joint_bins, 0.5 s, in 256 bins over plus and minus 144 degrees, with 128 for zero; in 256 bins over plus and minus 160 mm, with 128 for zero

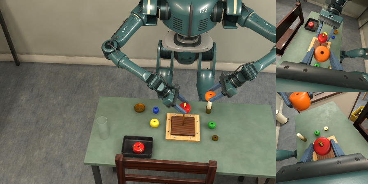R joints 70 35 -83 91 -79 45 -39, 506 -7 166, 10 73 -68, 99 -14 0, 55. L joints 80 53 -83 99 -63 55 -50, 493 112 247, 8 -73 -68, -99 -11 -1, 49. Torso joints 390. Base. Camera 1668 -62 1464, -69 -10 -72, -11 99 -3

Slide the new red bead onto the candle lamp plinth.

121 125 127 121 128 124 120 108 128 128 128 128 128 128 128 91 128 128 128 128
